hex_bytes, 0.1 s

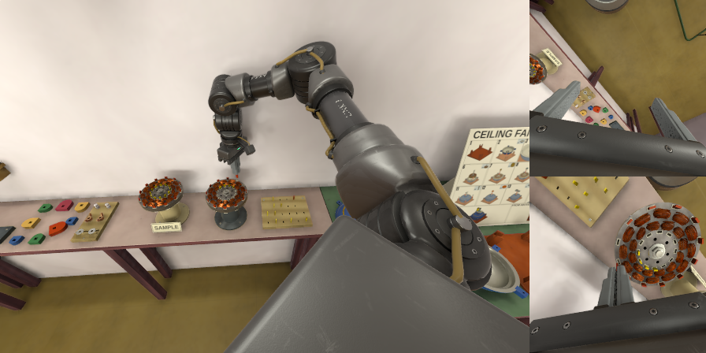R -105 495 563, 0 100 0, -49 0 -87, 2. L -554 194 110, 0 100 0, -69 0 -72, 110. Base. Head -46 43. Camera 692, 0 68 73, 100 0 0

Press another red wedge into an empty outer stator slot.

7F780281380E8057DDFFF800800800800800800000800800800800800
